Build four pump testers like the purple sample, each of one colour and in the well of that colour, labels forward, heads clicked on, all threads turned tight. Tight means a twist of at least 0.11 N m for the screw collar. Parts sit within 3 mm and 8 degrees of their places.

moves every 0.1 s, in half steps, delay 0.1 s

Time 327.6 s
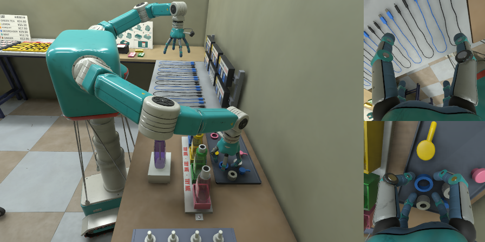C535 R548648386499600500594501466050t500468623i532500623m500531623r468500623e488573353 L496580536499600500530500405126t500573623i573500623m500427623r427500623e443537584

hold
R499498499
hold
Rt500503501i495500500m500495500r503500501
Rt500504501i494500500r504500501
Rt500505500m500495500r505500500
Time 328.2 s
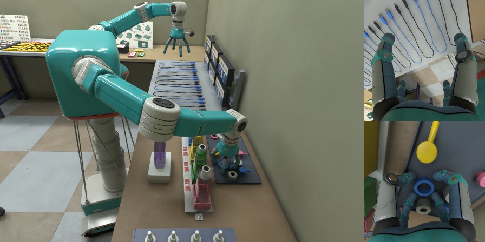C535 R548649386499600500594501466045t500470624i530500624m500528623r470500624e488573353 L496580537499600500530500405126t500573623i573500623m500427623r427500623e443537584

Rt500506500i494500500m500495500r506500500
Rt500506500i494500500m500495500r506500500
Rt500506500i493500500m500495500r506500500
Rt500501500i493500500m500499500r506500500
Ri493500499r501500499
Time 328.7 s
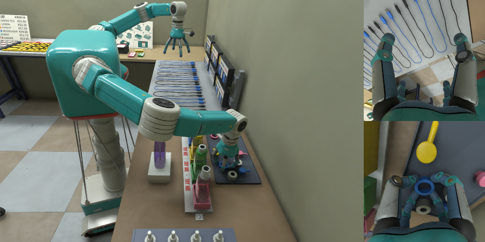C535 R549649386500600500594501466035t500476624i525500624m500525624r476500624e488573353 L496580537499600500530500405126t500573623i573500623m500427623r427500623e443537584

Rt500506498i491500497m500492497r508500497
Rt500516493i480500490m500479491r520500491
Rt500523488i470500482m500470483r530500483
Rt500524487i468500480m500468481r533500480
R500492500
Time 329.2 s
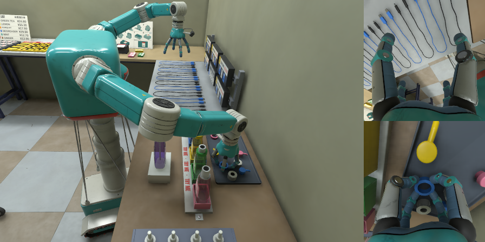C535 R548649386499600500594501466031t500478623i522500623m500522623r478500623e488573353 L496580536499600500530500405126t500573623i573500623m500427623r427500623e443537584

R500466500
R499434501
R490406509e489452488 Le500498500
R481388518e488444490
R475380523501500501500
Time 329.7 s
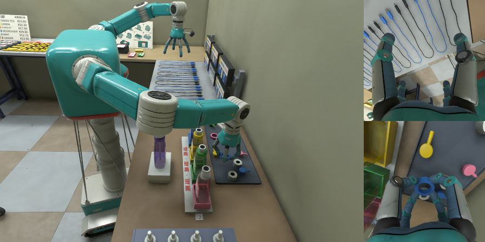C535 R547630388500600500594500466031t500478623i522500623m500522623r478500623e486563350 L496580536499600500530501405126t500573623i573500623m500427623r427500623e443537584

R472382528
R467396535
R460414542500500500500
R446430557
R432438573
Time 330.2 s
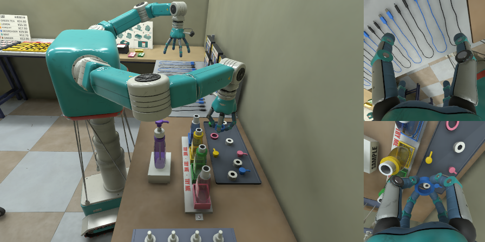C535 R536604399499600500594500467031t500478623i522500623m500522623r478500623e484554349 L496580536499600500530501405126t500573623i573500623m500427623r427500623e443537584

R424446580
R426450579e512476519
R442462561e513480520
R460472542e512490516
R479486522
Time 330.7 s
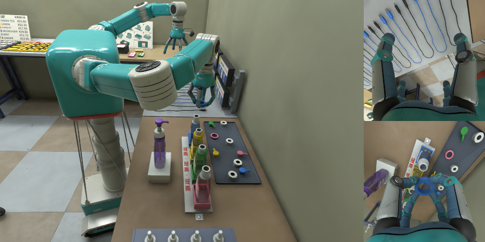C535 R520593417499600499594500467031t500478623i522500623m500522623r478500623e487549354 L496580537499600500530500405126t500573623i573500623m500427623r427500623e443537584

R493494507
hold
hold
R499526499
R500556500
R500568500
